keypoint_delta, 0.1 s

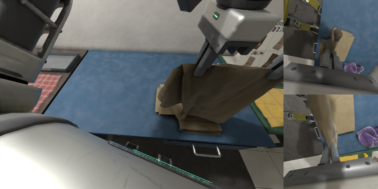R 326 159 180, 0 100 0, 7 0 100, 7. L 144 159 191, 0 100 0, 6 0 100, 8. Base. Head 20 55. Camera 1249, 0 82 57, 100 0 0

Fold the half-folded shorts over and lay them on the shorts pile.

R500500500500499504500499495 L500500500499499495500499504 B500500500
